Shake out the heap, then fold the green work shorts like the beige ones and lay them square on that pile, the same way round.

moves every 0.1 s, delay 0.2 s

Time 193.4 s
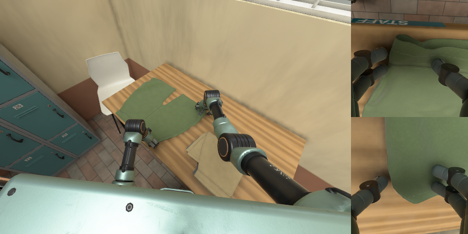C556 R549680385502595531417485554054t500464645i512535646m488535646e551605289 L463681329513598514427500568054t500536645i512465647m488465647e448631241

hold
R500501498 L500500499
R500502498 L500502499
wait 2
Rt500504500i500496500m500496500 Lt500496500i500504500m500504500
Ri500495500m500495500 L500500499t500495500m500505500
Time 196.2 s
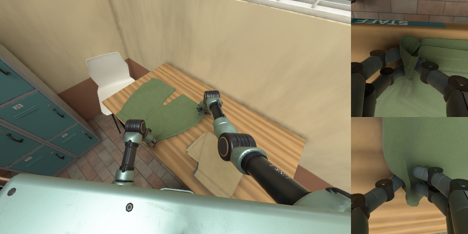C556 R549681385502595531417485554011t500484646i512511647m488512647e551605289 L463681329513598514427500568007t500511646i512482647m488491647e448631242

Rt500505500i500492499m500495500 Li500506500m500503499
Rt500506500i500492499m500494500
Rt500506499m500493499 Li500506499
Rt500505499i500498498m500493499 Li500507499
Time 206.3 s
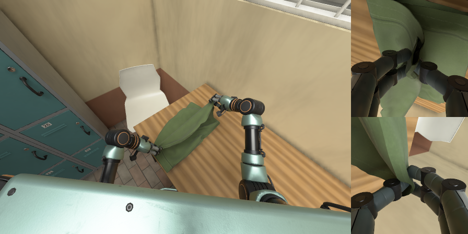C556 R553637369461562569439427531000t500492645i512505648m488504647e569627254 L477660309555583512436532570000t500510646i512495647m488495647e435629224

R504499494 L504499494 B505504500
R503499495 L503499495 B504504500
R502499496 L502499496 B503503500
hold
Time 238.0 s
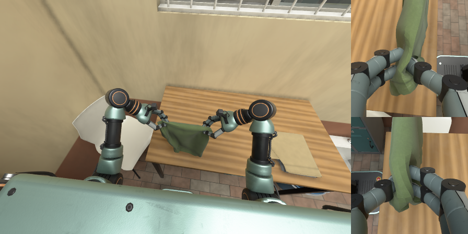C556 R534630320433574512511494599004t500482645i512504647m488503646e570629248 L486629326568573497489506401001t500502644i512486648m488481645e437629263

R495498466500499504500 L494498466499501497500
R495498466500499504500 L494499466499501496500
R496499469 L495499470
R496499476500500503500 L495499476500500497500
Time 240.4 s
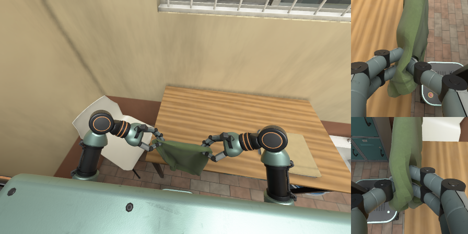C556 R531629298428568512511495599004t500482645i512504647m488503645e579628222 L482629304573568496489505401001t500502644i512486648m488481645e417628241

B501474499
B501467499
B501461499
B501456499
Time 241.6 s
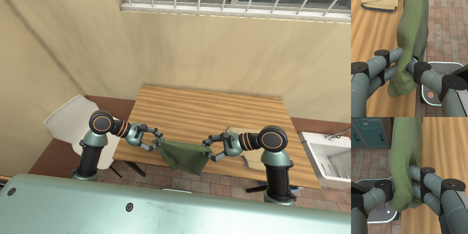C556 R531629298428568512511495599004t500482645i512504647m488503645e576628223 L482629304573568496489505401001t500502644i512486648m488481645e413628241

B502427497
B502425497
B502426497
B502426497
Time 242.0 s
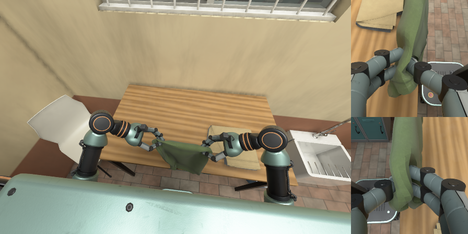C556 R531629298428568512511494599004t500482645i512504647m488503645e575628223 L482629304573568496490505401001t500502644i512486648m488481645e413628241

B501430498
B502431498
B502435498
B502438498
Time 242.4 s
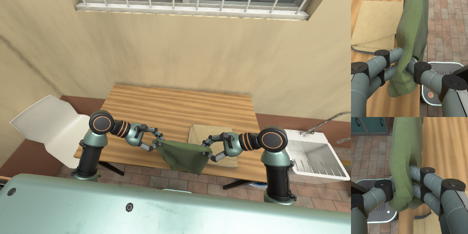C556 R530629298428568512511495599004t500482645i512504647m488503645e575628223 L482629304573568496490505401001t500502644i512486648m488481645e412628241

B501442498
B501447498
B501450498
B501456498
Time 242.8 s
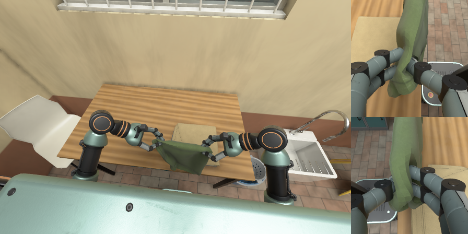C556 R530629298428568512511495599004t500482645i512504647m488503645e578628222 L482629304573568496490505401001t500502644i512486648m488481645e416628241

B501461498
B501468499
B501474499
B501481499
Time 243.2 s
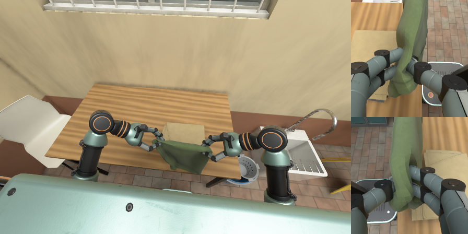C556 R530629298428568512511494599004t500482645i512504647m488503645e576628223 L482629304573568496490505401001t500502644i512486648m488481645e414628241

B500488500
B500495500
hold
hold
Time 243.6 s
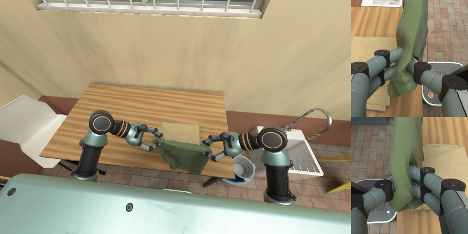C556 R530629298428568512511495599004t500482645i512504647m488503645e578628222 L482629304573568496490505401001t500502644i512486648m488481645e415628241

hold
hold
hold
hold
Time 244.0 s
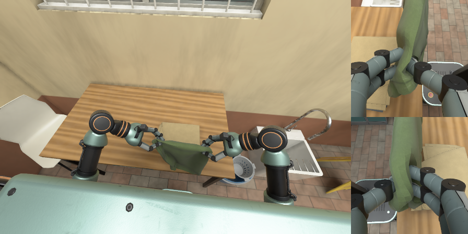C556 R531629298428568512511495599004t500482645i512504647m488503645e580628222 L482629304573568496490505401001t500502644i512486648m488481645e417628241

hold
hold
hold
R500499499 L500499499
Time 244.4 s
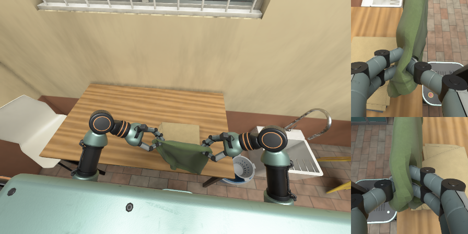C556 R530629298428568512511494599004t500482645i512504647m488503645e579628222 L482629304573568496490505401001t500502644i512486648m488481645e416628241

hold
hold
hold
hold
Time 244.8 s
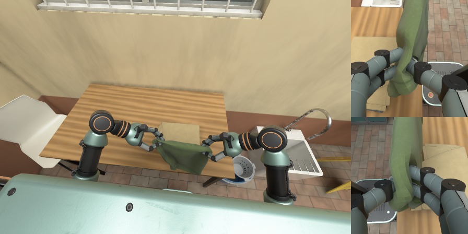C556 R530629298428568512511494599004t500482645i512504647m488503645e579628222 L482629304573568496490505401001t500502644i512486648m488481645e417628241

hold
hold
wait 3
R500504502499500499500 L499504501499500501500
R500510506497499497500 L499510504498500503500
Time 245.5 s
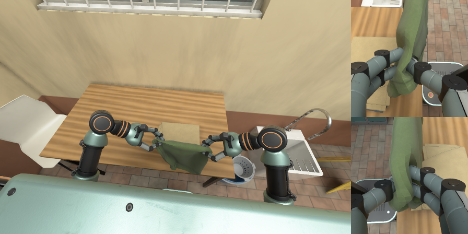C556 R530629298428568512511494599004t500482645i512504647m488503645e579628222 L482629304573568496490505401001t500502644i512486648m488481645e417628241

R500516511496499496500 L500517508497499504500
R500521513496499496500 L499522510497499505500
R500524512497499495500 L499525510498499505500
R499525510499500494500 L499524509500500506500
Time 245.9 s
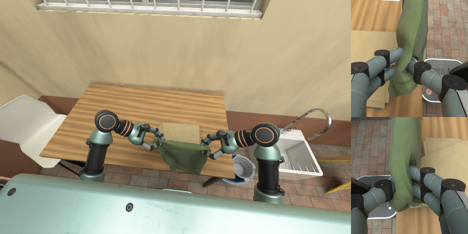C556 R531633301430571509510498599004t500482645i512504647m488503645e572630226 L482633306571571495490502401001t500502644i512486648m488481645e422629242

R499524509500500494500 L499524507501500506500
R499524509499500494500 L499524508501500505500
R499524511499500494500 L499524511501500505500
R499524514500500495500 L499523514501500505500
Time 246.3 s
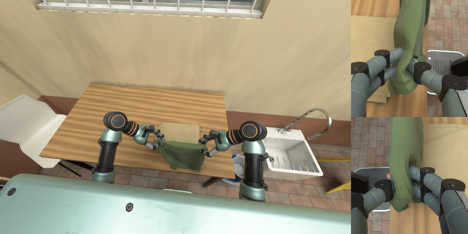C556 R530644306436577506510500600004t500482645i512503647m488503645e561631229 L482644310565576494490500400001t500502644i512486648m488481645e431631242

R499523516500500495500 L500523515500500505500
R500521517500500495500 L500521516500500505500
R500520517500500495500 L500520517501500505500i500524490
R500520518500500495500 L500520517501500504500
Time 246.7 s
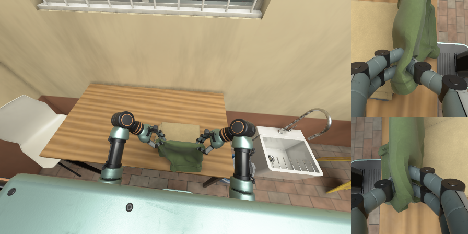C556 R530656313443582505509500600004t500482645i512503647m488503645e554631234 L482656317559581494490499400001t500502644i512486648m488481645e437631244

R500519519500500496500 L500519518501500504500
R501518520500501496500 L500518519501500504500t500480488i500524489
R501518521500501496500 L501518520501499504500
R500517521500500496500 L500517520501499504500
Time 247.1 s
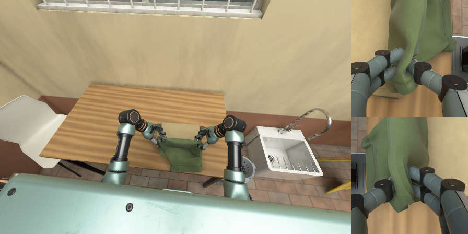C556 R530664320447585504509500600004t500482645i512503647m488503645e551630240 L481664324554584494490500401001t500502644i512487648m488481645e441631250

R500517522500500496500 L500517522501500504500
R501516522500500496500 L500516522501500503500
R501516522500500496500 L501516521501500504500
R501515522500500496500 L501515521501500504500
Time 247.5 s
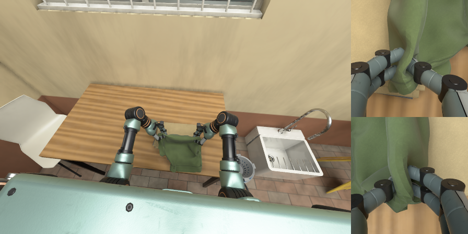C556 R530673331453588504509501600003t500482645i512503647m488503645e550629248 L482673335549587495490500400001t500502644i512487648m488481645e444630257

R501515522500500496500 L502515522500500504500
R501515523500500495500 L501515522500500505500
R501515524499501494500 L501514523500500506500
R501513524499501494500 L502513523500500506500
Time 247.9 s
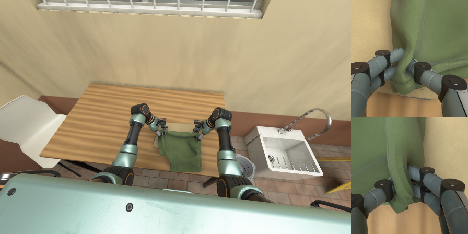C556 R531680340457590503509501600003t500482645i512503647m488503645e550626258 L482680343545589495490499401001t500502644i512487648m488481645e446628266

R501512524498500495500 L502512523499500505500
R501511524498500495500 L502511523499500505500
R501508521498500495500 L501508519499500505500
R501504514498500496500 L501505513499500505500
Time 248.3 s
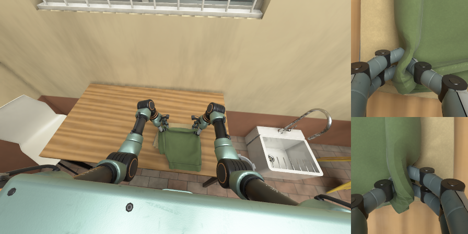C556 R531687352466594500509503600003t500482645i512503647m488503645e550620271 L483687354537593493490497401001t500502644i512487648m488481645e450623278

R501501507499500497500 L500502507
hold
hold
hold
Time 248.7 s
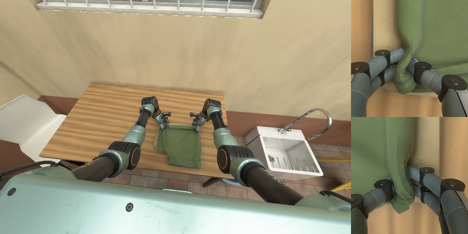C556 R532689357470595498509505599003t500482645i512503647m488503646e551613280 L483689359532594492490494401001t500502644i512487648m488481645e452617286

hold
hold
R500499501 L500499501
R501499502500500499500 L500499502501500501500
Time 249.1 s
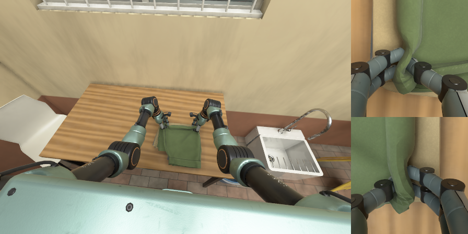C556 R532689357471596498510505599003t500482645i512503647m488503646e551613281 L483689359532594492490495401001t500502644i512487648m488481645e452617287

R501499503501500498500 L500499503501500502500
R500500505501500498500 L501500504501500502500
R501500506501500498500 L501500505501500502500
R501500505501500497500 L501500505501500502500
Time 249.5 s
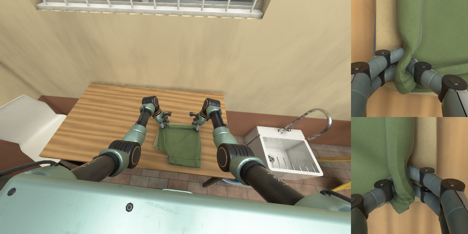C556 R532689358472596498510504599003t500482645i512503647m488503646e551612282 L483689361530595493490495401001t500502644i512487648m488481645e452617288

R501500504 L501500505501500502500
R500499503 L500500503501500502500
R500499501500500499500
hold
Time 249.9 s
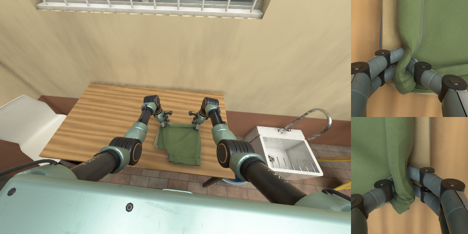C556 R532690361475597499510503599004t500482645i512503647m488503646e550609285 L484690363528596494491496401001t500502644i512487648m488481645e454615290

hold
hold
hold
R501499500t500520491i500485491m500488493 Lt500484490i500521491m500508497
Rt500508496i500501497m500503498 L500500500t500500497i500507495m500502499
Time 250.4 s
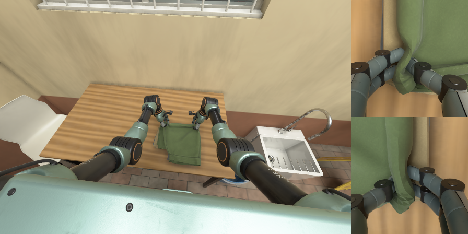C556 R532690361476597499510503599004t500482645i512503647m488503646e550608286 L484690363527596494491496401001t500502644i512487648m488481645e454615290

R501499501t500494500i500516500m500518501 L500500501t500520501i500491498m500494501
Rt500489501i500522500m500523501 L500499502t500521502i500485499m500491502
R500498502501500500500t500486502i500523500m500524501 L500498502501500500500t500527502i500483500m500490502
R500498502502500500500t500490501m500514501 L501498501502500500500t500516501i500489500m500495501
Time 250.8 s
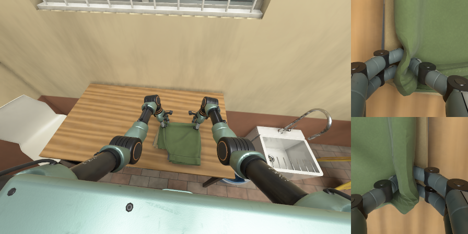C556 R532690362476597499510503599013t500481644i512511646m488512646e550608286 L484690364527596494491497400012t500511644i512484646m488479645e454614291

R500497501503500500500t500496500i500507500m500506500 L501498500502500500500t500508500i500496500
R500498500t500500499m500501500 L501498501503500500500t500501500
R500498501502500500500t500501500i500499500m500499500 L500498502503500499500t500499500i500501500
R500498502503500500500t500501500 L500498502502500499500
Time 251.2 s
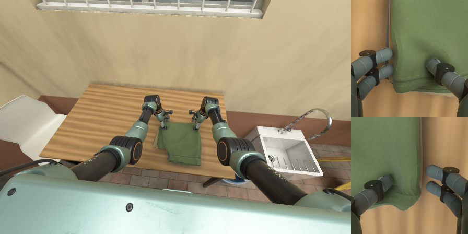C556 R532690363476597502510501600042t500469646i512529646m488529647e550608286 L484690365527596496491499400042t500530646i512471647m488472647e454614290

R501498503503500500500 L500498503502500500500
R500498503503499500500 L501497504503500500500
R501497504503500499500 L501497505504500500500
R501496506504500499500 L501496506505500500500
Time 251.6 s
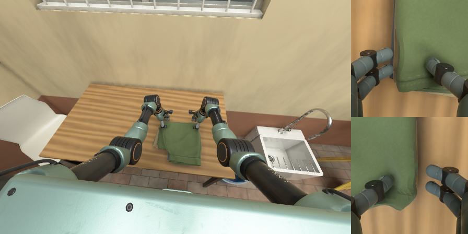C556 R533690364476597505510498599041t500470645i512528646m488528647e550608285 L484690366528596499491502400041t500530646i512471647m488472647e454615290

R501495508506500500500 L501496508506500499500
R501495509507500500500 L501495509506500499500
R501495508506500499500 L501495509506500500500
R501493509506500499500 L501493509505500500500
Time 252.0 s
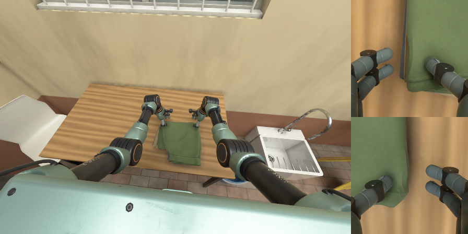C556 R533688368477597512509490599041t500470645i512528646m488528647e550609285 L484688370529596507491510401041t500530646i512472647m488472647e454615289

R501491507505500500500 L501491507505500499500
R501490506504500500500t500501500 L500490506505500499500
R500493502503500500500 L500494502
R500496500
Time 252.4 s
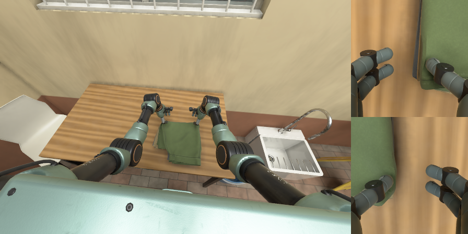C556 R534685372477596519509483598041t500470645i512528646m488528647e550610283 L485685374529595514491517402041t500530646i512472647m488472647e454615289

hold
hold
hold
hold
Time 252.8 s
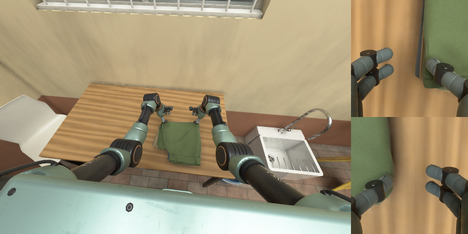C556 R534684373477595521509481598040t500471645i512528646m488528647e550611283 L485685375529594515491519402041t500530646i512472647m488472647e454616288

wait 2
R501490498500499502500t500492500i500508500m500508500 L498490498500501497500t500507500i500493500m500492500
R504480497500499506500t500481500i500516500m500516500 L495480498499501494500t500516500i500484500m500484500
R511470493500498510500t500471499i500524500m500524500 L488470497499502491500t500523500i500477500m500476500
R518466488500498512500t500474499i500527500m500527500 L482466495498502488500t500525500i500473500m500473500
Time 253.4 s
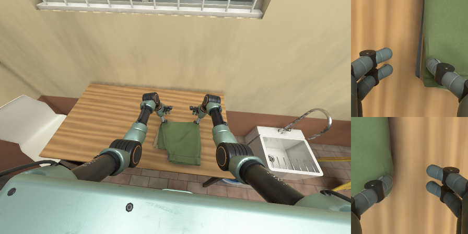C556 R534683373476595521509481598042t500470646i512529646m488529647e550611282 L485683375531594515491519402042t500530646i512471647m488471647e453616288

R521467486499498514500t500474500i500526500m500524500 L477467493497502487500t500528500i500474500m500474500
R523473484498498515500t500479500i500520500m500520500 L475472491496502486500t500525499i500475499m500476499
R526479479497498516500t500488501 L472478487494502486500t500514500m500484499
R526484474497498516500i500509499m500510499 L471484482493502486500
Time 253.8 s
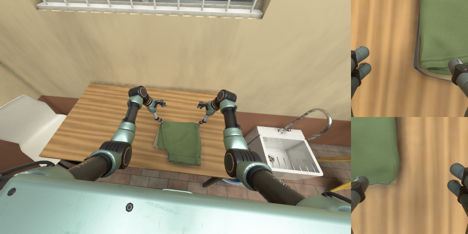C556 R541668369458589519510483598109t500435646i512562647m488561647e558615278 L477669373548587511491517402108t500563646i512439647m488438647e444618287

R528487470497498515500t500497499m500506499 L469487477494502487500t500504500
R529489466496499514500 L467489475495501488500t500503499
R529490464496499513500t500498499 L467490473495501489500t500502499
R528490465497499511500 L468490473495501490500
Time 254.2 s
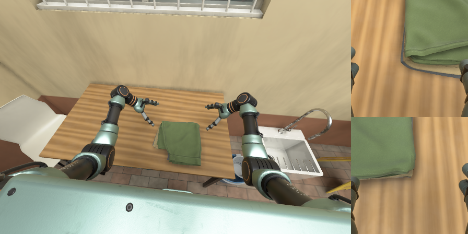C556 R552662357439578515510489599126t500426646i512573646m488573646e572619271 L464662365564577502491510401126t500575646i512426646m488426646e428618284

R528492466498499510500 L468492474496501490500
R528493465498499511500 L468493474496501491500
R527493466498499510500 L469493474496501492500
R527493466497499509500 L469493474496501492500
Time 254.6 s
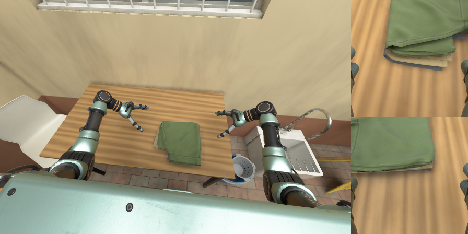C556 R562658345429569511511494599126t500424645i512574646m488574646e588620260 L452659356573568498491506401126t500575645i512426646m488426646e412618277

R522494472498499508500 L475494479497501493500
R516496480499499506500 L482496484497501495500
R509498489 L490498492
R503500496499500501500 L496499497499500499500
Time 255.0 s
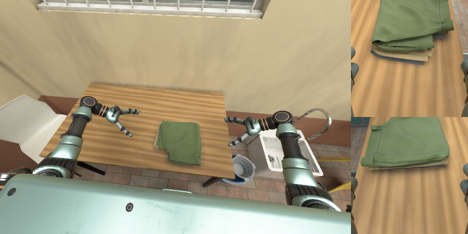C556 R574655330420559509510499600126t500424645i512574646m488574646e600617249 L439655345581559493491501400126t500575645i512426646m488426646e400615271

hold
hold
hold
hold
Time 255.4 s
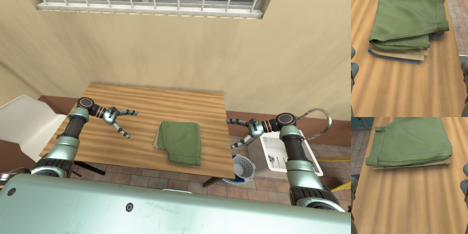C556 R575655329419557508510500600126t500424645i512574646m488574646e602617247 L437655344582557492490500400126t500575645i512426646m488426646e398614269

hold
R500499499
hold
hold
hold
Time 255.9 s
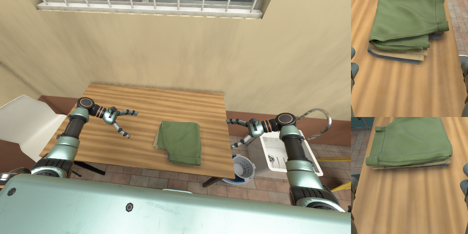C556 R575655329419557508510500600126t500424645i512574646m488574646e602617247 L437655344582557492490500400126t500575645i512426646m488426646e398614270

hold
hold
hold
hold
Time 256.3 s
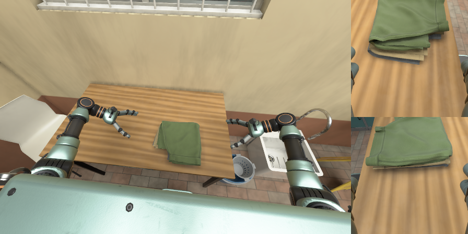C556 R575655329419557508510500600126t500424645i512574646m488574646e602617247 L437655344582557492490500400126t500575645i512426646m488426646e398614269

hold
hold
hold
hold
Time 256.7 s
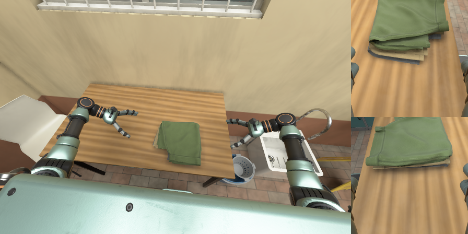C556 R575655329419557508510500600126t500424645i512574646m488574646e602617247 L437655344582557492490500400126t500575645i512426646m488426646e398614269

done
